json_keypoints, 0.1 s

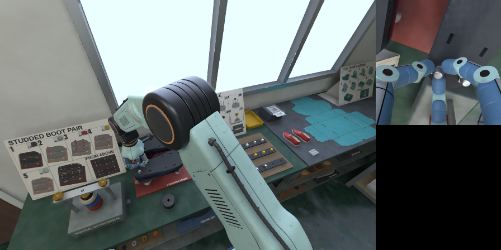R 507 250 149, 0 1 -100, -99 13 0, 12, tips 0 -14 145, 12 6 146, -12 8 145. Base. Camera 47 181 767, 69 -26 -68, -35 -94 0
{"arm": {"points": [506.4, 249.2, 269.3, 522.4, 248.0, 149.3, 490.8, 252.2, 149.3], "thumb": [0.0, -14.0, 145.0], "index": [11.8, 6.4, 145.8], "middle": [-12.0, 8.0, 145.5]}, "base": [0.0, 0.0, 0.000]}

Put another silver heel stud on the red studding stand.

{"arm": {"points": [507.0, 249.0, 269.3, 515.8, 244.0, 149.3, 499.3, 255.4, 149.3], "thumb": [0.0, -9.4, 142.8], "index": [2.6, 2.2, 140.9], "middle": [-1.6, 3.0, 139.7]}, "base": [-0.1, 0.0, 0.000]}
